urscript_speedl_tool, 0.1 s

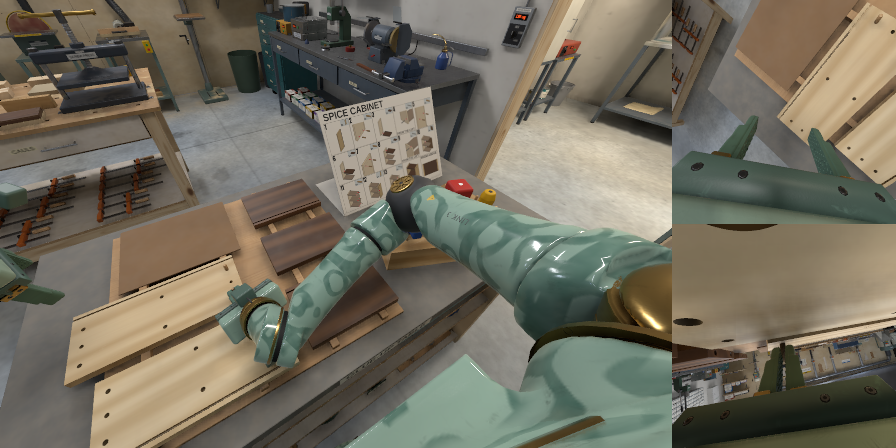R -211 488 280, -62 49 61, -71 0 -71, 6. L -464 341 219, -19 93 33, 78 34 -53, 70. Base. Head -30 45. Camera 1404, 0 71 71, 100 0 0

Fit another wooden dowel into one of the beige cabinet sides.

speedl(in_tool([0.006, 0.006, -0.001, 0.00, 0.00, 0.00]), a=5) # right
rq_move(204) # right
speedl(in_tool([0.000, 0.000, 0.000, 0.00, 0.00, 0.00]), a=5) # left
rq_move(93) # left
set_base([0.000, 0.000, 0.00])
set_head([0.00, 0.00])
